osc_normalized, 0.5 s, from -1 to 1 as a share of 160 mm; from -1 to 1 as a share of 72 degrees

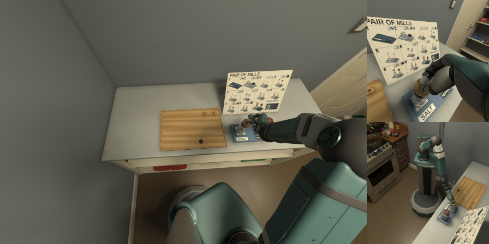R 495 389 183, -4 48 -87, 99 10 1, 19, tips 14 28 125, 24 63 125, 7 62 125. Base. Head 62 62. Camera -30 230 885, 22 42 -88, 88 -47 0

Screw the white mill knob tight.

[-0.003, 0.019, 0.001, -0.358, -0.155, 0.454, 0.37, -0.004, -0.062, 0.007, 0.001, 0.040, 0.006, 0.001, 0.054, 0.004, 0.000, 0.000, 0.000, 0.000, 0.000]
